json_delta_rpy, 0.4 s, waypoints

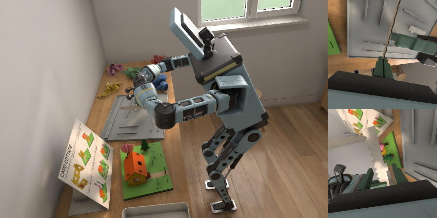R 542 -14 185, 9 92 -37, -3 -37 -93, 53. L 480 16 187, -4 -37 -93, -8 -92 37, 1. Base. Camera 350 1296 1036, 2 -82 -57, -99 4 -10

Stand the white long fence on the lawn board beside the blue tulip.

{"right": {"position": {"x": -13.6, "y": -61.2, "z": 9.9}, "rotation": {"roll": -14.7, "pitch": 11.3, "yaw": -19.5}, "grip": 0.28}, "left": {"position": {"x": -5.4, "y": 27.1, "z": 9.4}, "rotation": {"roll": 3.5, "pitch": 2.7, "yaw": 13.2}, "grip": 0.00}}
